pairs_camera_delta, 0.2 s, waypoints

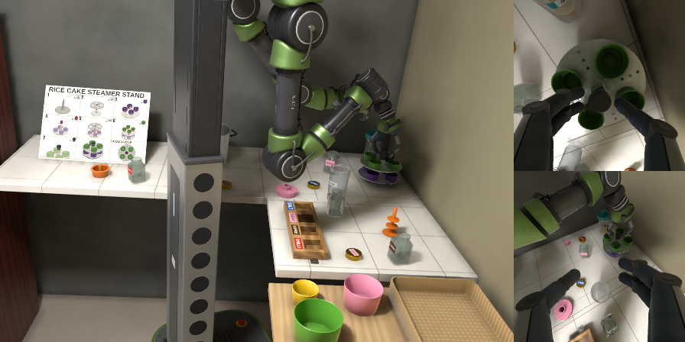R 326 -200 1627, 25 31 92, 92 23 -32, 54, tips 0 -36 145, 12 35 147, -12 35 146. L 511 -75 1928, -9 91 41, 86 28 -43, 42, tips 0 30 146, 12 -29 147, -12 -29 146. Base. Camera 1708, 8 -91 -41

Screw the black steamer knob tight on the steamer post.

R: position x=+1 y=+0 z=+0 grip=+1 thumb thumb_x=+0 thumb_y=+0 thumb_z=+0 index index_x=+0 index_y=+0 index_z=+0 middle middle_x=+0 middle_y=+0 middle_z=+0 | L: position x=+2 y=-1 z=-1 rotation rx=+2.0 ry=-24.0 rz=-11.5 grip=+1 thumb thumb_x=+0 thumb_y=+0 thumb_z=+0 index index_x=+0 index_y=-1 index_z=+0 middle middle_x=+0 middle_y=-1 middle_z=+0 | base forward=+0 left=+0 turn_left=+0.0
